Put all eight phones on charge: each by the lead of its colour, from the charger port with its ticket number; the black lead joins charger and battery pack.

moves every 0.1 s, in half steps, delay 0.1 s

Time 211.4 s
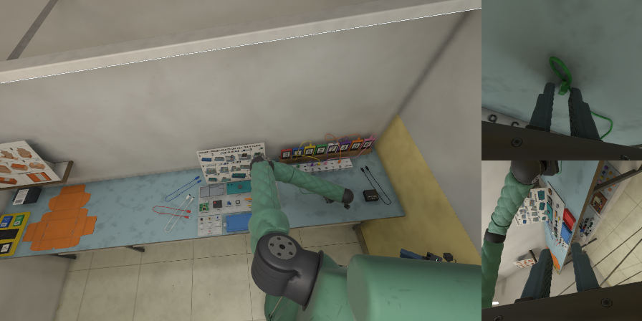C559 R645785287428543555526590464024e616799157 L597854385479589540411500454019e499746382

L498498498500500500481
hold
hold
hold
hold
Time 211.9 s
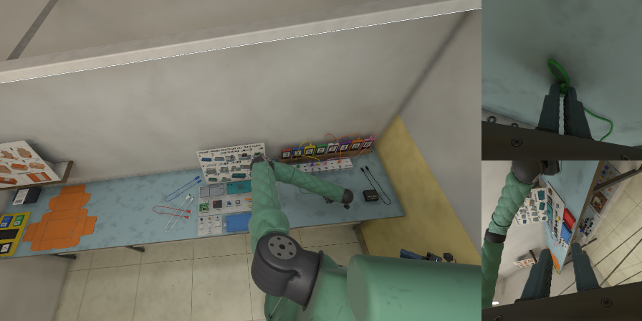C559 R645785287428543555526590464024e616799157 L597854385479589540411500454007e499746381

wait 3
L500486498500498500500
L500472496500490500500
L499460492500472500500
L500456484502454500500e516508496
L503460473500436500500e523522487
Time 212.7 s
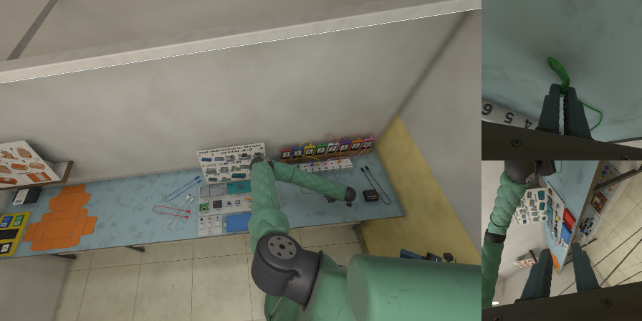C559 R645785287428543555526590464024e616799157 L597848384473589537419500441007e499746382

L504468467500424502500e526536479
L508476467500418502500e525544473
L512482468500416500500e524546469
L519486474500416500500e524544467
L526488481500416500500e532528478
